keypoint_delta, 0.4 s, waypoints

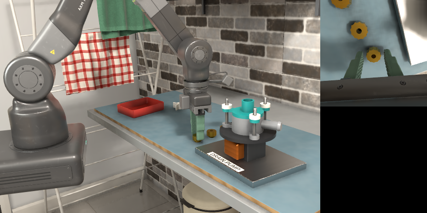R 84 370 941, 0 100 0, 21 0 -98, 38. Camera 408, -2 29 96, 100 6 0

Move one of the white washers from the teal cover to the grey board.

R540367445511499503489500500
